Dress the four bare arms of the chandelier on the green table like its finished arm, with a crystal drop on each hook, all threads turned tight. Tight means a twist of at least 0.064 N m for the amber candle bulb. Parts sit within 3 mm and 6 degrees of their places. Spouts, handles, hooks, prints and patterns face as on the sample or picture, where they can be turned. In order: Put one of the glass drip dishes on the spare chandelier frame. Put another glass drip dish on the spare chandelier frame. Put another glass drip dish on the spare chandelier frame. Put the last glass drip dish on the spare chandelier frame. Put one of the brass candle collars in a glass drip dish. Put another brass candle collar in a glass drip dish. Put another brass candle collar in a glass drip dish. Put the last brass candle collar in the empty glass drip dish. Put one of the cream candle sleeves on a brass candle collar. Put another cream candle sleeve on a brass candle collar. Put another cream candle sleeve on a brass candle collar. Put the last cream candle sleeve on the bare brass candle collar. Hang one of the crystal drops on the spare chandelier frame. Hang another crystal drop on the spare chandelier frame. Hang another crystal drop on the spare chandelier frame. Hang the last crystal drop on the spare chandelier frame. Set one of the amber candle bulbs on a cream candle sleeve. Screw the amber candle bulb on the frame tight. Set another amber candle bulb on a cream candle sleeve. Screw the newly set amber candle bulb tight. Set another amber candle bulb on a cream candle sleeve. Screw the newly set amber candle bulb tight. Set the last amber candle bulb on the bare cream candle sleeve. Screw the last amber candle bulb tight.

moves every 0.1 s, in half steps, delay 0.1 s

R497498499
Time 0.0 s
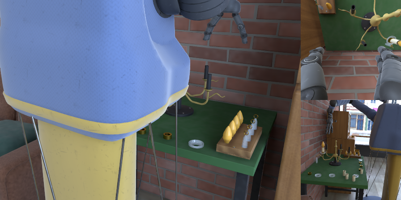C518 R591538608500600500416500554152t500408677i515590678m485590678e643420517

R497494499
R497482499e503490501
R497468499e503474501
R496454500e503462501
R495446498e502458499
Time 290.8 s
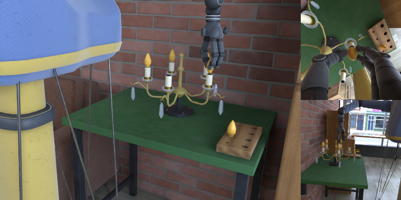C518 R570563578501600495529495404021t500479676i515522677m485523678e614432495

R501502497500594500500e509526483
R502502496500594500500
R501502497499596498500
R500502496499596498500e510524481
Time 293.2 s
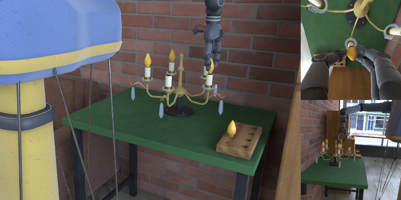C518 R570564576503600504550495587021t500479676i515522677m485523677e619446484

hold
hold
R497498499
hold
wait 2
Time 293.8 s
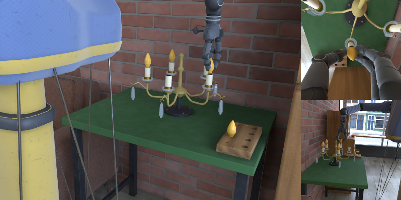C518 R570564576503600504552495585021t500479676i515522677m485523677e619445484

R497498499
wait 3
Rt500507498m500493498
Rt500503499i500497499m500497499
R496500500500496500500t500499500i500501500m500501500
R496502498500486500500t500498500i500502500m500502500
R496500498500474500500t500497500i500503500m500503500
R498500497500452500500t500496500i500504500m500504500
R499498498500430500500e501494493
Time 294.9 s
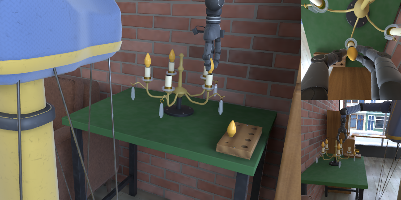C518 R570564575502600504543496590026t500477676i515524677m485525677e619446484

R501496497502418499500i500501500
R500494500502412499500t500497500i500501500m500500501
R502496499500410500500t500497500e500492496
R503498501500410500500i500501501
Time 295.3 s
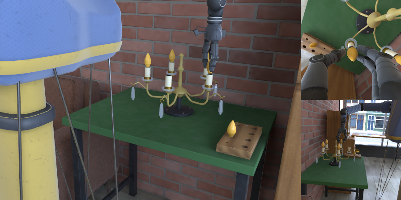C518 R570564575500600505488495599032t500473676i515527677m485528678e619444482

R501498502500412500500i500501501e498486501
R498498501499412498500
R499496503499410498500
R498496501499410498500e495486512
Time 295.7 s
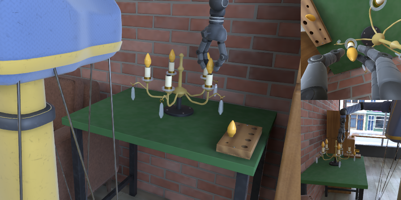C518 R571564575498600503430496572035t500471676i515528678m485528678e619441483

R498496501499410498500m500501500
R498496501499410498500
R498498501499410498500e494486515
R497498502501412497500
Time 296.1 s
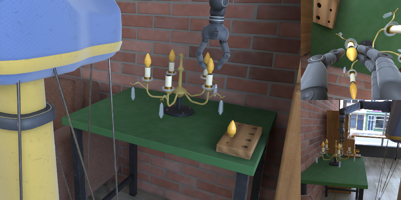C518 R571564576497600501401497513035t500471676i515528678m485528678e618438486

R496496505501412497500
R497496502501410497500e493484513
R498496501501410497500
R496496500502410499500
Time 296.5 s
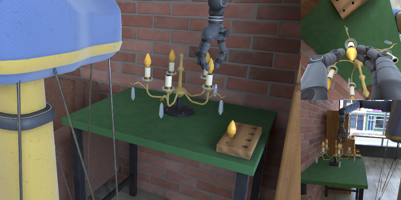C518 R571564576499600499413499450035t500471676i515528678m485528678e616434489

R496498500502410499500e495486507
R497498502502410499500
R495496503502412499500
R494498501500412500500e495484507
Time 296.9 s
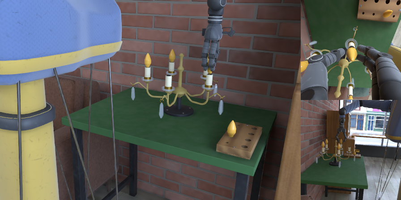C518 R571564577500600500462500407035t500471676i515528678m485528678e615430491

R496496500500410500500
R496496500500410500500
R495498498500410500500e506520494
R495498498500410500500
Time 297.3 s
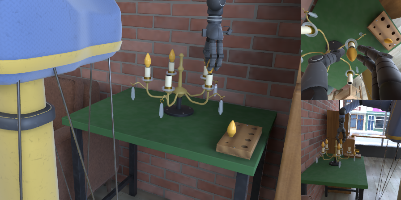C518 R571564577500600500526500404035t500471676i515528678m485529678e613426493

R496498498500412500500
R496496500500412500500
R493496499500410500500
R493496499500412500500e507516492
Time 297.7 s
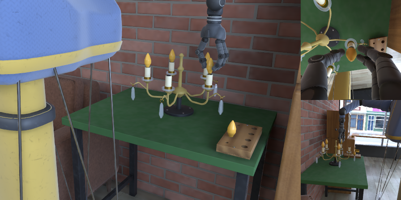C518 R571564577500600500580500439035t500471676i515528678m485529678e614427493

R495498498500424500500
R498500497500440500500
R497496499500466500500
R497496499500488500500
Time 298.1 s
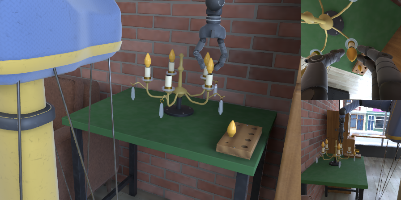C518 R570564577500600500600500491035t500471676i515528678m485529678e614428492

hold
hold
R497496499500504500500t500504500i500496500m500495500
R497496499500506500500t500505500i500495500m500494500
